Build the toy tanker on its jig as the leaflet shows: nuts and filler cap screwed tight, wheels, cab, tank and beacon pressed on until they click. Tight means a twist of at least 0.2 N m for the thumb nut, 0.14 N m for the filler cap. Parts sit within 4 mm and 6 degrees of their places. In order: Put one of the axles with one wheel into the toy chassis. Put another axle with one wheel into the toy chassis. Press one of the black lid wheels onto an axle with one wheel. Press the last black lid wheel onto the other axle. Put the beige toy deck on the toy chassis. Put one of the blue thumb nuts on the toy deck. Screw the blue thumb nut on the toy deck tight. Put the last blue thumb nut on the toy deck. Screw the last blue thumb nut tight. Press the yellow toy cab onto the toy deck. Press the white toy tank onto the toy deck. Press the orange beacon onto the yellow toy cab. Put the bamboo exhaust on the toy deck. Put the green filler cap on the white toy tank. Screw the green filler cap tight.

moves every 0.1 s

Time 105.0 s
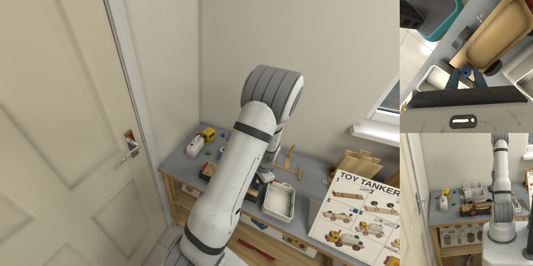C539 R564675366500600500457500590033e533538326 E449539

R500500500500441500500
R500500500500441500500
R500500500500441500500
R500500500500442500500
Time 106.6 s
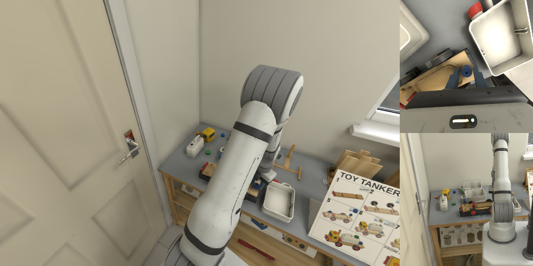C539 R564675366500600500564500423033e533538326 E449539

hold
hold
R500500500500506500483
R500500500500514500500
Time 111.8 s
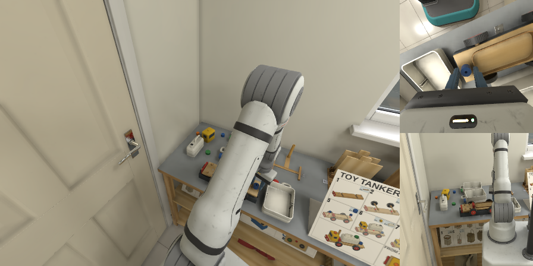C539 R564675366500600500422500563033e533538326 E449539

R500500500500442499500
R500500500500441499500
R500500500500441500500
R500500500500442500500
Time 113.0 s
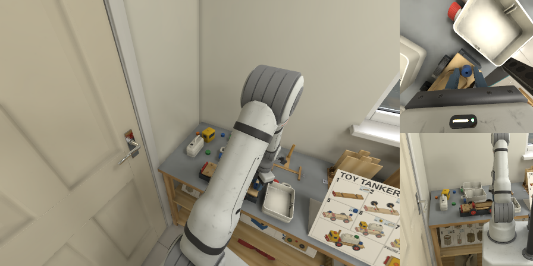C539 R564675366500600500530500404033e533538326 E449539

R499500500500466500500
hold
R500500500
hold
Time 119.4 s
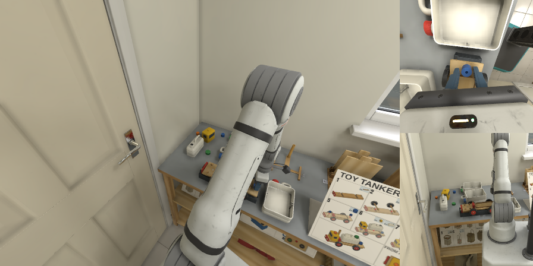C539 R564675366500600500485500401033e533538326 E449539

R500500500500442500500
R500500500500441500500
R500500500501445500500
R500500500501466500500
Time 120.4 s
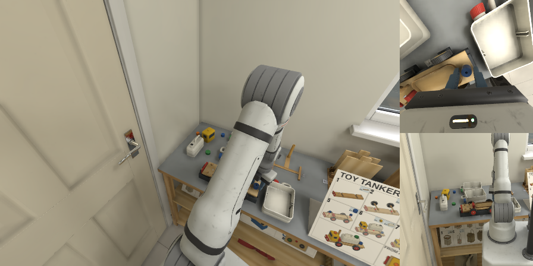C539 R564675366500600500565500424031e533538326 E449539

R500500500500514500500
R499500500500530500500
R499500500500546500500
R500500500500553500500
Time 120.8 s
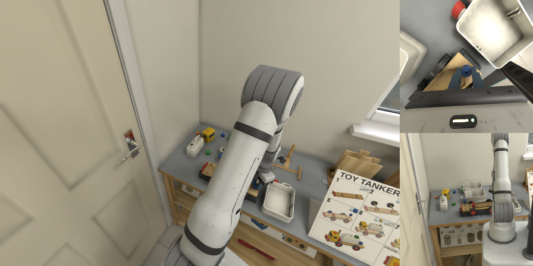C539 R564675366500600500527500404024e533538326 E449539

R500500500500555500500
R500500500500555500500
R500500501500554501500
R500500501500554501500
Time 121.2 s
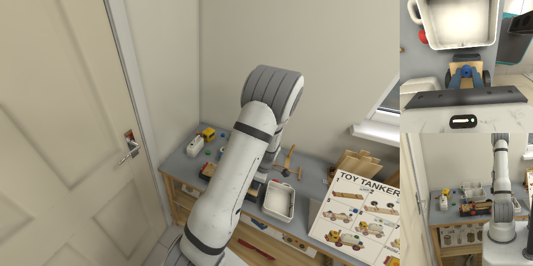C539 R564675366500600500447500415024e533538326 E449539

R500500500500555500500
R500500500500555500500
R500500500500554501500
R500500500500554501500
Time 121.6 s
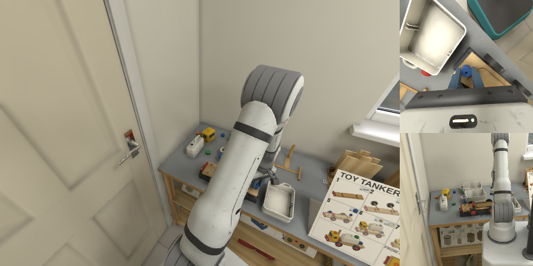C539 R564675366500600500402500481024e533538326 E449539

R500500500500555501500
R500500500500555501500
R500500500500554501500
R500500500500554501500
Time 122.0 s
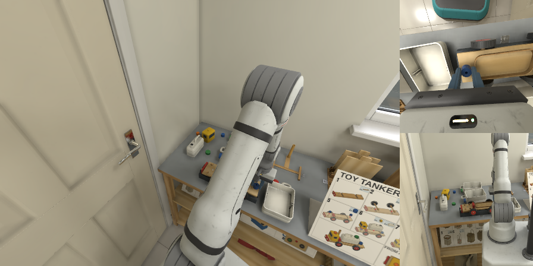C539 R564675366500600500419500559024e533538326 E449539

R500500500500555501500
R500500500500555500500
R500500500500555500500
R500500500500554500500
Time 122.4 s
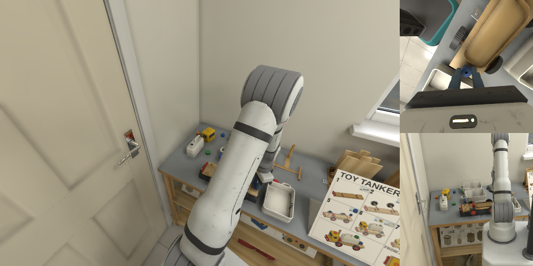C539 R564675366500600500489500599024e533539326 E449539

R500500500500554500500
R500500500500555500500
R500500500500555500500
R500500500500554500500
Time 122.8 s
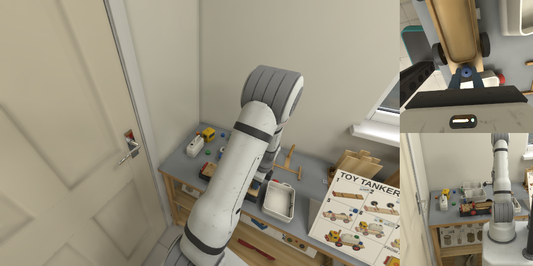C539 R564675366500600500565500576024e533539326 E449539

R500500500500554500500
R500500499500554500500
R500500499500555500500
R500500500500555500500
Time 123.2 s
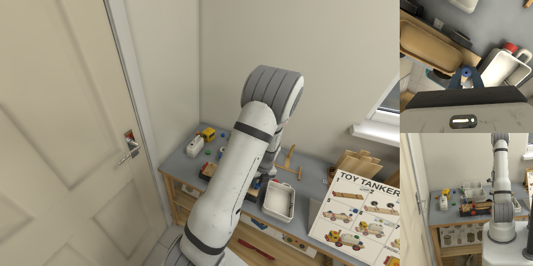C539 R564675366500600500600500504024e533539326 E449539

R500500500500551500500
R500499500500531500500
R500499500500511500500
hold
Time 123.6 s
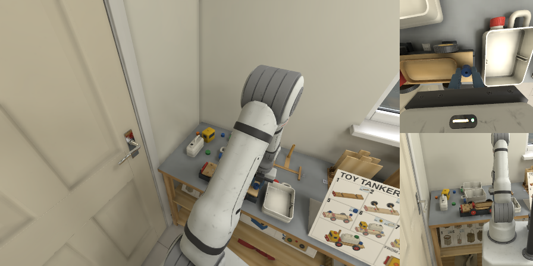C539 R564675366500600500590500457024e533539326 E449539

hold
hold
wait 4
R499499500500494500510
R499499500500485500509
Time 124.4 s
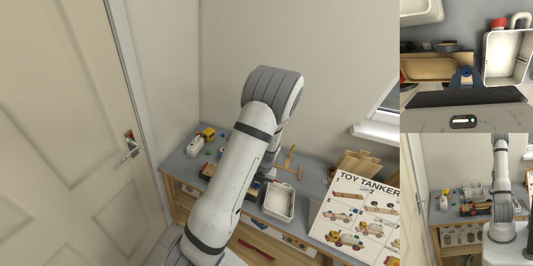C539 R564675366500600500593500462024e533539326 E449539

R500498500500468500500
R500498500500451500500
R500499500500444500500
R500500500500442500500
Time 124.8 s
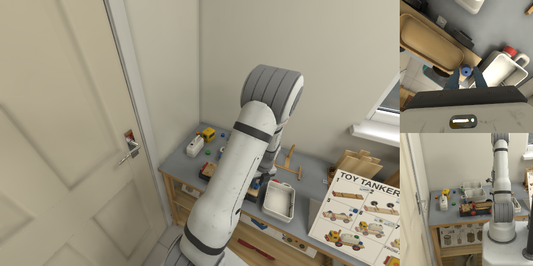C539 R564675366500600500597500522033e533538326 E449539

R500500500500442500500
R500500500500442500500
R500500500500442500500
R500500500500442500500
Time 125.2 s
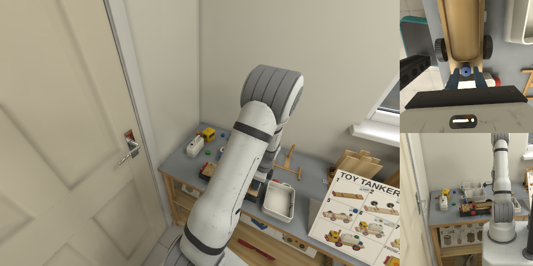C539 R564675366500600500535500594033e533538326 E449539

R500500500500442500500
R500500500500442500500
R500500500500442500500
R500500500500443500500
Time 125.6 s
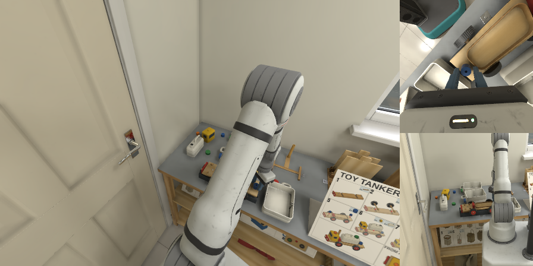C539 R564675366500600500450500587033e533538326 E449539

R500500500500443500500
R500500500500442500500
R500500500500442500500
R500500500500442499500
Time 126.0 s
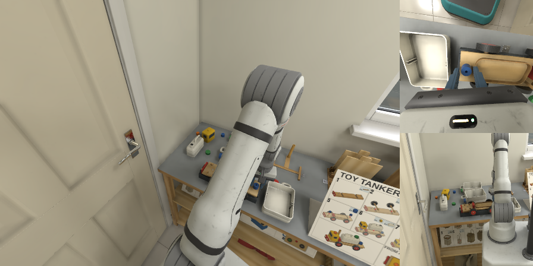C539 R564675366500600500402500518033e533538326 E449539

R500500500500442499500
R500499500500446500500
R500499500500466500500
hold
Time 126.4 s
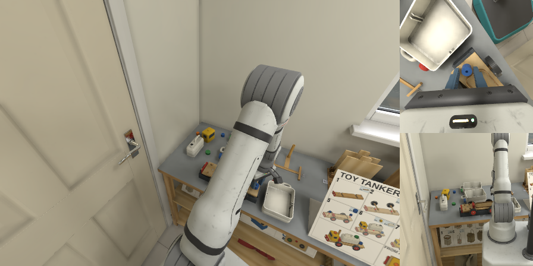C539 R564675366500600500410500456033e533538326 E449539

hold
hold
R500500500500500500500
R500500500500501500483
R500500500500506500500
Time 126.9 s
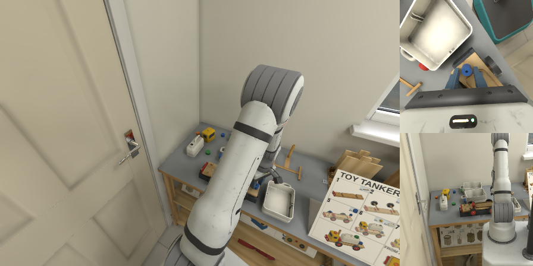C539 R564675366500600500409500458031e533538326 E449539

R500500500500514500500
R500500500500529500500
R500500500500544500500
R500500500500551500500
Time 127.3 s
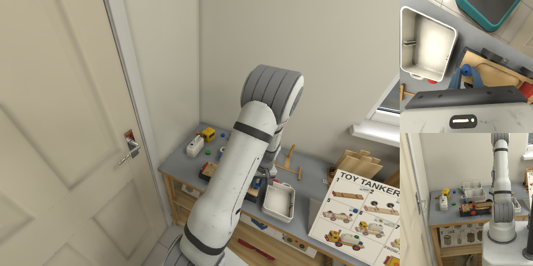C539 R564675366500600500400500507023e533538326 E449539

R500500500500552500500
R499500500500552500500
R499500500500552500500
R500500500500552501500
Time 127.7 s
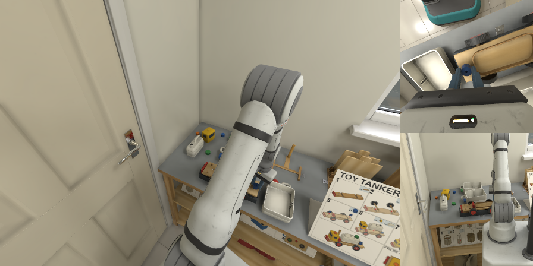C539 R564675366500600500435500576023e533538326 E449539

R500500500500552500500
R500500500500552500500
R500500500500552500500
R500500500500552500500
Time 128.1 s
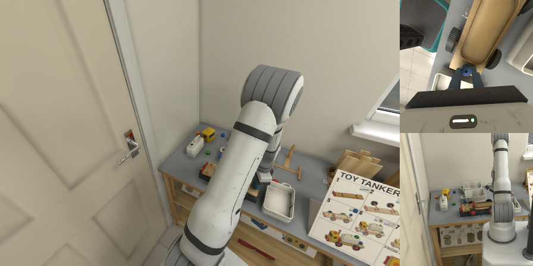C539 R564675366500600500498500600023e533538326 E449539

R500500500500552500500
R500500500500552500500
R500500500500550500500
R500500500500496500500
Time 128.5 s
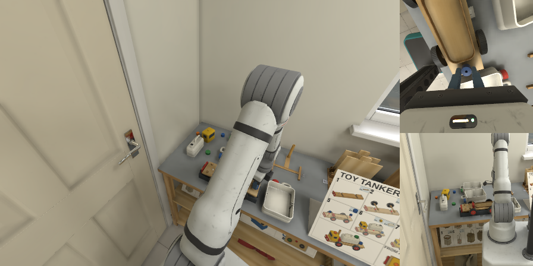C539 R564675366500600500567500575024e533538326 E449539

hold
hold
hold
hold
R500500500500517500500
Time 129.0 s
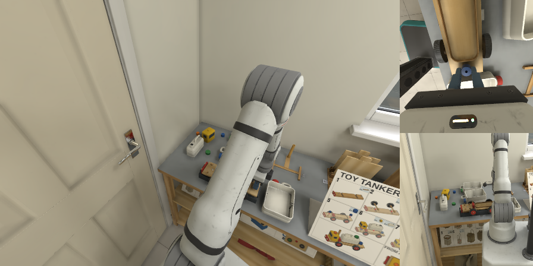C539 R564675366500600500553500585023e533538326 E449539

R500500500500533500500
R500500501500526500500
hold
hold
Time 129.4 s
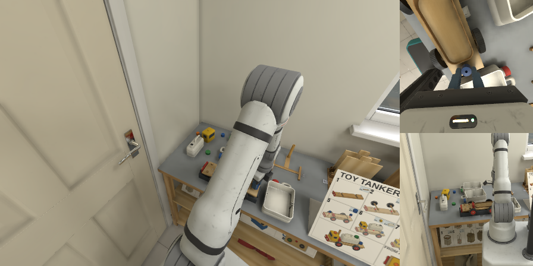C539 R564675366500600499574501567024e533538326 E449539

hold
R501500501501501500510
hold
hold
hold
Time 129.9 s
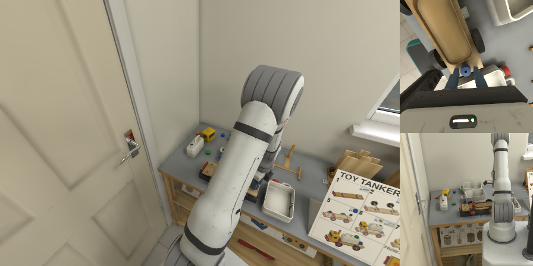C539 R564675366500600500575500566034e533538326 E449539

hold
hold
R499485502
R498472507501501500508
R493472526503503501500
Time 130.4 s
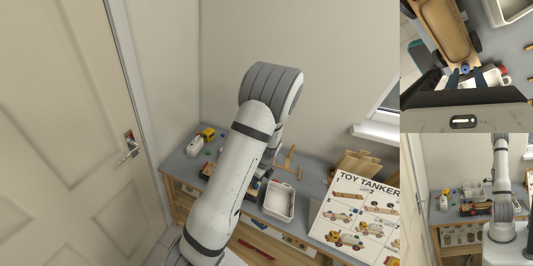C539 R564669368500600501575499566035e530535323 E449539

R489479546506505502510
R486487559508506503500
R485492563509506504500
R485496565509507504500
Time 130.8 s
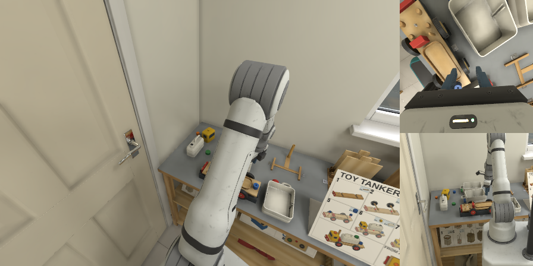C539 R559662387497599510580496560045e527537329 E449539

R485499565509507504500
R484499565510506504500
R485499565510506505500
R485500565509507505500
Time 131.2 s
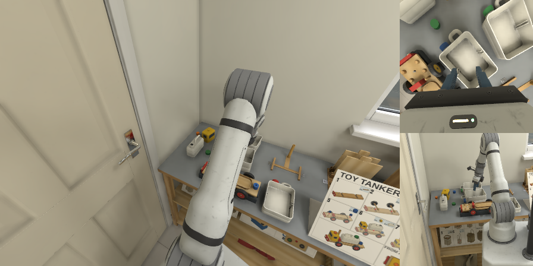C539 R551661419492597525586494550045e525545340 E449539

R485501565509507505500
R484502566510507505500
R485504565510506505500
R486508563509506505500
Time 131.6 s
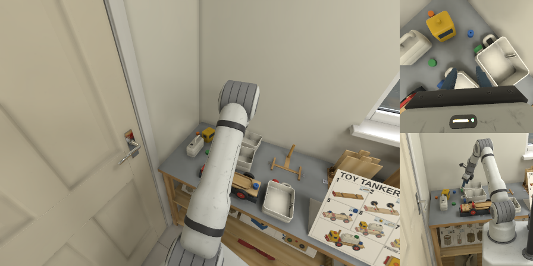C539 R544662447488592538591495541045e524557352 E449539

R487511559509506506500
R489516552508505505500
R490520543507505504500
R493522534506504503500
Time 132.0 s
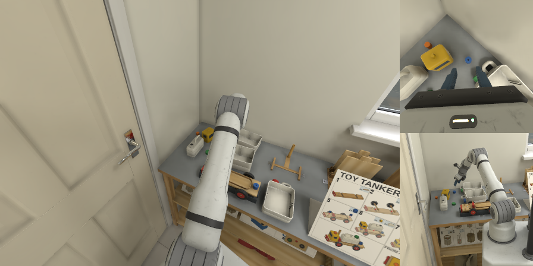C539 R538668470484586548594499533045e523574363 E449539

R495521525504502503500
R497519515502501502500
R499516508
R500509503
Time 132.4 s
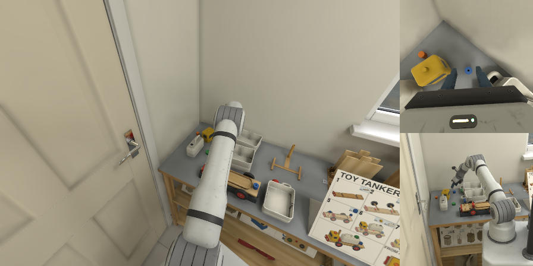C539 R536676478483584551595500531045e523585368 E449539

R500504501
hold
hold
hold
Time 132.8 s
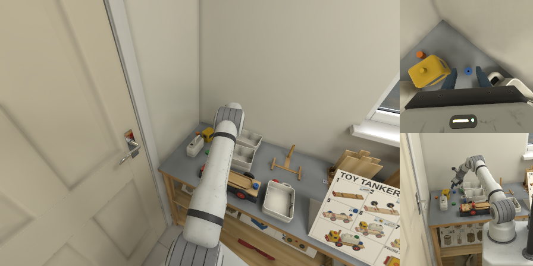C539 R536677478483584551595500531045e523585368 E449539

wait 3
R500501500
hold
R500500500
hold
R500501500501500500497
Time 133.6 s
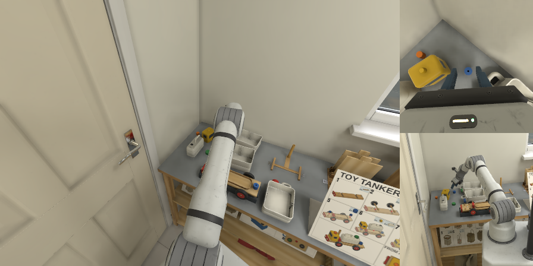C539 R536678478483584552595500531045e523586368 E449539

R501507501501501500500
R502514502
R502517503500501500496
R501517504500501499494
